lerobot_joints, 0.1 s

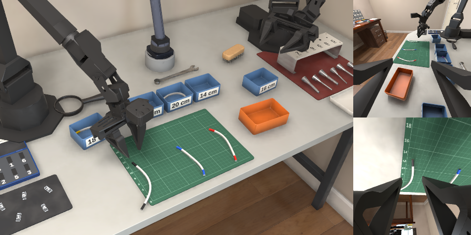R joints 32 -3 130 -9 30 25, 374 -291 63, 37 14 -92, -26 97 4, 34. L joints 29 -11 133 92 44 59, 325 163 200, 21 -91 -37, -98 -19 -11, 66. Camera 996 -594 773, -62 42 -66, 52 85 5
{"right_j1.pos": 32.3, "right_j2.pos": -3.2, "right_j3.pos": 130.3, "right_j4.pos": -9.1, "right_j5.pos": 30.4, "right_j6.pos": 24.9, "right_grip.pos": 52, "left_j1.pos": 28.8, "left_j2.pos": -11.3, "left_j3.pos": 133.5, "left_j4.pos": 91.7, "left_j5.pos": 43.9, "left_j6.pos": 58.8, "left_grip.pos": 100}

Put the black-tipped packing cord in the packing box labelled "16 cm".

{"right_j1.pos": 32.3, "right_j2.pos": -1.0, "right_j3.pos": 130.1, "right_j4.pos": -9.3, "right_j5.pos": 28.5, "right_j6.pos": 24.7, "right_grip.pos": 52, "left_j1.pos": 28.8, "left_j2.pos": -11.3, "left_j3.pos": 133.5, "left_j4.pos": 91.7, "left_j5.pos": 43.9, "left_j6.pos": 58.8, "left_grip.pos": 100}
